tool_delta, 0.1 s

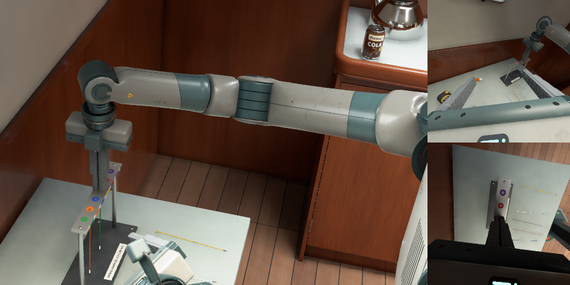R -169 996 1207, 0 100 0, 98 0 -20, 3. L -104 817 779, -50 49 71, 65 -33 69, 128. Camera 1215, 5 58 81, 100 -8 0

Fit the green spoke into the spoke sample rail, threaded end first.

R500500471500500500501 L500500500500500500500
